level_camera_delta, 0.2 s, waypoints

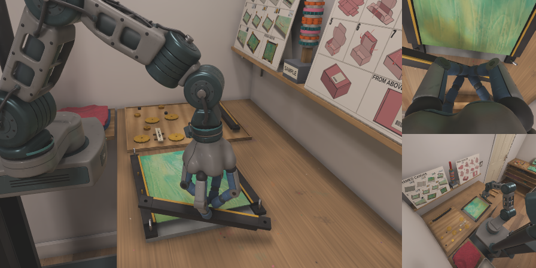R 25 437 556, 6 100 -2, 94 -7 -34, 3, tips 0 -12 149, 9 0 149, 0 10 149, -30 0 157. Base. Camera 520, 0 44 90, 100 -1 0

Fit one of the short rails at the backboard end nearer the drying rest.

R505499487495490497497t500506497i486500491m500487492r535500479 B500500500
